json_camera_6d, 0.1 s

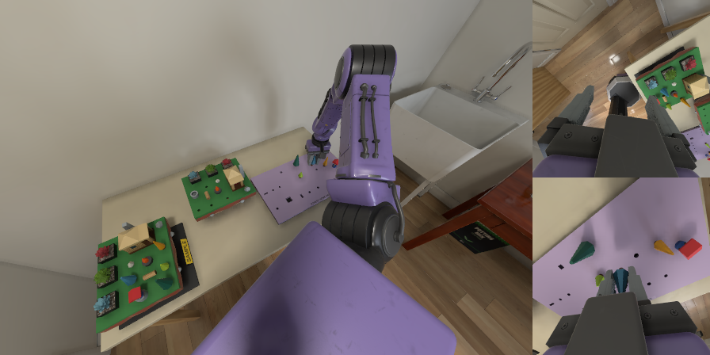R 223 -76 848, 0 60 80, 99 -10 8, 26. L -523 311 237, 0 60 80, 26 -77 58, 94. Base. Head -45 53. Camera 718, 0 -60 -80
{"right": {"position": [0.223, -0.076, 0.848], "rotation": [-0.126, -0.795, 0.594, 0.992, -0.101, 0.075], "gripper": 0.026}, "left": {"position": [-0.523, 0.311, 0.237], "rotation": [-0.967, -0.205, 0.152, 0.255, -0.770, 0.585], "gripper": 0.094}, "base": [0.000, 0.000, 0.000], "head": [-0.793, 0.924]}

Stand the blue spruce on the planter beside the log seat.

{"right": {"position": [0.166, -0.082, 0.811], "rotation": [-0.126, -0.792, 0.597, 0.992, -0.100, 0.077], "gripper": 0.000}, "left": {"position": [-0.524, 0.312, 0.237], "rotation": [-0.967, -0.205, 0.153, 0.255, -0.771, 0.583], "gripper": 0.094}, "base": [0.000, 0.000, 0.000], "head": [-0.792, 0.924]}
